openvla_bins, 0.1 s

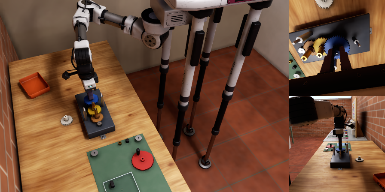R -247 -4 1219, -1 69 72, -39 -67 63, 15. Base. Camera 1850, 1 -69 -73

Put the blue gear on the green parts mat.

128 123 123 128 128 128 0 128 128 128
